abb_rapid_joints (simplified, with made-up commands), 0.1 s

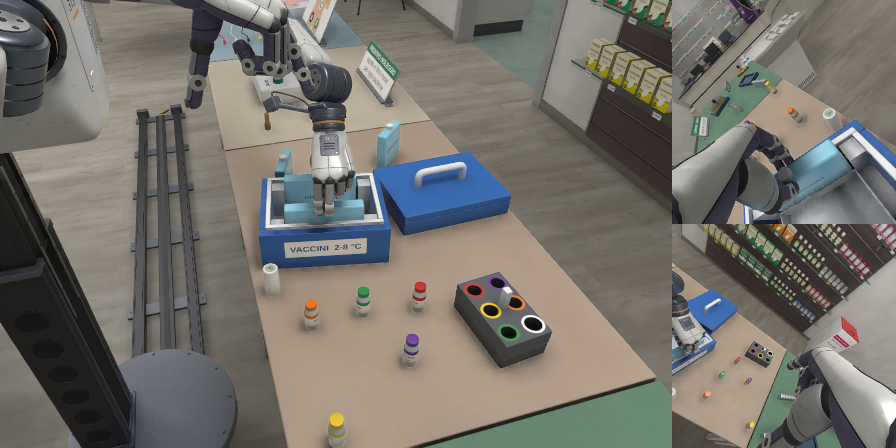R joints 65 107 -25 130 -76 83 -148, 343 -387 498, 0 0 -100, 100 0 0, 72, tips 15 -12 123, 15 105 124, 6 44 74, -10 40 67, -21 39 60. L joints 79 9 -104 79 108 -42 -43, 477 -127 132, 0 0 -100, 20 98 0, 19, tips 15 -29 124, 24 -62 125, 6 -62 125, -10 -43 56, -22 -41 51. Torso joints 855. Base. Camera 295 -889 728, 20 75 -64, 96 -27 -1
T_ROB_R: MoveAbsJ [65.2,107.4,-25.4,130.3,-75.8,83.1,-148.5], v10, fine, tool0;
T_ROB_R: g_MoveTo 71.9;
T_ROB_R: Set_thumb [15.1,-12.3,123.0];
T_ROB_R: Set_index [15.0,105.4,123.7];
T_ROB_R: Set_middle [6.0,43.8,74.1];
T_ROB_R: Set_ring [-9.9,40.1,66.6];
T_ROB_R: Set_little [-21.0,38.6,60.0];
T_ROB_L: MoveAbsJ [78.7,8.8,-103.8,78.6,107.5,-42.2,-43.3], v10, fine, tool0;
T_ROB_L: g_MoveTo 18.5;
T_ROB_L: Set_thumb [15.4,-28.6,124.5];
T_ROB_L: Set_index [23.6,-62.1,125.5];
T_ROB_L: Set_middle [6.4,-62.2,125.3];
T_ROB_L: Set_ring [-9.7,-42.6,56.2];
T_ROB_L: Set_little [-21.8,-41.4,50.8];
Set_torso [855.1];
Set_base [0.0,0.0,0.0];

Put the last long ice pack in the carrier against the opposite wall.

T_ROB_R: MoveAbsJ [65.3,107.5,-25.6,130.3,-75.8,83.0,-148.5], v10, fine, tool0;
T_ROB_R: g_MoveTo 71.8;
T_ROB_R: Set_thumb [14.9,-12.0,123.1];
T_ROB_R: Set_index [14.8,105.7,124.2];
T_ROB_R: Set_middle [6.0,43.8,74.0];
T_ROB_R: Set_ring [-10.0,40.2,66.3];
T_ROB_R: Set_little [-20.7,38.6,60.0];
T_ROB_L: MoveAbsJ [77.0,8.4,-103.9,77.3,106.8,-41.7,-44.3], v150, fine, tool0;
T_ROB_L: g_MoveTo 3.7;
T_ROB_L: Set_thumb [17.4,-50.4,117.5];
T_ROB_L: Set_index [21.8,-50.6,121.5];
T_ROB_L: Set_middle [6.0,-51.8,121.3];
T_ROB_L: Set_ring [-9.9,-42.0,56.4];
T_ROB_L: Set_little [-21.5,-41.4,50.8];
Set_base [0.0,0.2,0.0];
